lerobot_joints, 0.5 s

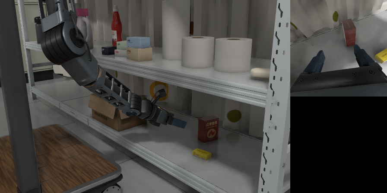R joints -65 -35 40 76 -86 -23 -51, 696 -194 204, 88 -16 -45, -21 -98 -4, 85. Torso joints 22. Camera -89 -991 631, 59 76 -28, 78 -62 -2
{"j1.pos": -65.3, "j2.pos": -34.6, "j3.pos": 40.1, "j4.pos": 76.3, "j5.pos": -85.6, "j6.pos": -22.6, "j7.pos": -51.3, "grip.pos": 90, "t1.pos": 22.2}

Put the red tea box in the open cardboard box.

{"j1.pos": -77.5, "j2.pos": -36.5, "j3.pos": 48.9, "j4.pos": 67.1, "j5.pos": -93.6, "j6.pos": -20.5, "j7.pos": -38.0, "grip.pos": 90, "t1.pos": 22.3}
